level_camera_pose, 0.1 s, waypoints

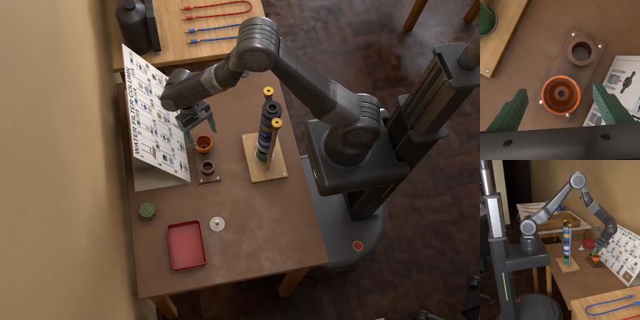R -83 1386 745, 28 91 -32, -75 0 -66, 80. Base. Camera 1499, 3 90 43, 100 -3 0
R479847436528591468425500434080 B500500500

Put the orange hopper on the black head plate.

R479857436527591468425500434080
